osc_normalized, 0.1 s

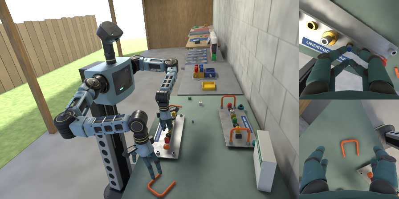R 459 -417 1020, 0 1 -100, -91 42 0, 112, tips 18 -65 131, 19 65 131, -19 65 131, -19 -65 131. L 392 -30 939, 0 0 -100, 65 -76 0, 6, tips 19 11 131, 19 -11 131, -19 -6 130, -19 5 130. Base. Camera 797 -918 1607, -44 79 -43, 89 43 -12

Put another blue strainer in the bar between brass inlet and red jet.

[0.000, 0.000, 0.000, 0.000, 0.000, 0.000, -1.00, 0.000, 0.000, 0.000, 0.000, 0.000, 0.000, 0.000, 0.000, 0.000, 0.000, 0.000, 0.000, 0.000, 0.000, -0.005, 0.000, 0.000, 0.000, 1.00, 0.000, 0.000, 0.000, 0.000, 0.000, 0.000, 0.000, 0.000, 0.000, 0.000, 0.000, 0.000, 0.000, 0.000, 0.000]
